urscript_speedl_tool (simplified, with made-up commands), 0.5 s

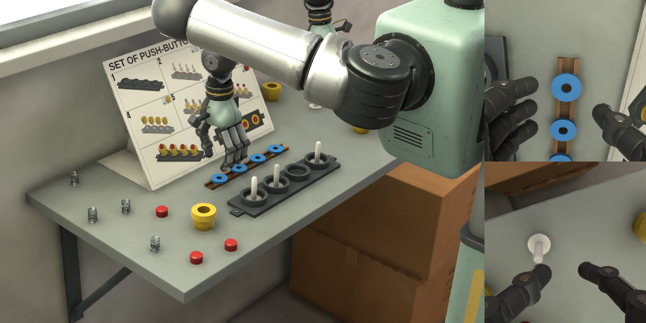R 240 842 1960, 13 99 -9, 57 -15 -81, 24, tips 0 -22 145, 23 100 132, 0 20 147, -23 102 129. L -23 873 1572, 2 100 -2, -74 3 68, 50, tips 0 34 145, 23 -33 146, 0 -33 147, -23 -33 146. Base. Camera 942, 1 49 87, 100 -3 0

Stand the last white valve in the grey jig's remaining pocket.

right: speedl(in_tool([0.004, -0.044, -0.009, 0.21, -0.09, -0.39]), a=5)
right: rq_move(207)
right: set_thumb([0.000, 0.000, 0.000])
right: set_index([0.000, 0.000, 0.000])
right: set_middle([0.000, 0.000, 0.000])
right: set_ring([0.000, 0.000, 0.000])
left: speedl(in_tool([-0.001, 0.000, 0.000, 0.00, 0.00, 0.00]), a=5)
left: rq_move(153)
left: set_thumb([0.000, 0.000, 0.000])
left: set_index([0.000, 0.000, 0.000])
left: set_middle([0.000, 0.000, 0.000])
left: set_ring([0.000, 0.000, 0.000])
set_base([0.000, 0.000, 0.000])
